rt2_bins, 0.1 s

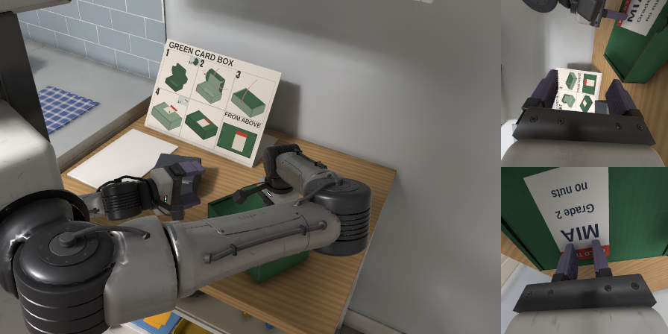R 574 -99 83, 0 0 -100, 21 98 0, 26. L 436 40 175, 97 -20 -14, -14 3 -99, 80. Base. Camera -54 -564 838, 59 52 -62, 70 -71 7

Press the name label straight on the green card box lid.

0 128 128 133 128 128 128 183 128 128 128 128 128 128 39 128 128 128
